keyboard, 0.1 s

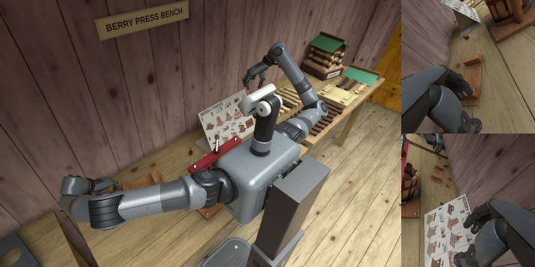R 280 655 1141, 0 100 0, -100 0 -4, 47, tips 17 15 124, 26 79 125, 6 78 124, -13 40 66. L -428 926 632, 0 100 0, -52 0 -85, 45, tips 17 -16 123, 26 -77 125, 6 -78 124, -13 -40 67. Base. Camera 1057, -1 66 75, 100 1 0

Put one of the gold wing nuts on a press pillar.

R> x1 B 19 0 0.0
